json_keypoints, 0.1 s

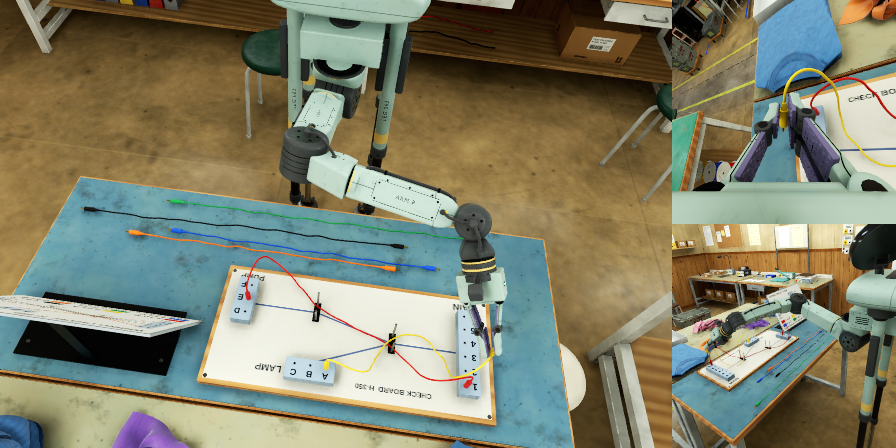R 858 389 978, 72 31 -62, -3 -88 -48, 10. Base. Camera 1247 90 1860, -58 -3 -82, -14 99 5
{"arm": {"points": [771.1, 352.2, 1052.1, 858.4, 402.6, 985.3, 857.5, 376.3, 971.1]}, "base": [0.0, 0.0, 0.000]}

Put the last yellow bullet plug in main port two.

{"arm": {"points": [763.7, 336.2, 1011.9, 859.6, 389.2, 961.9, 863.6, 371.1, 954.4]}}
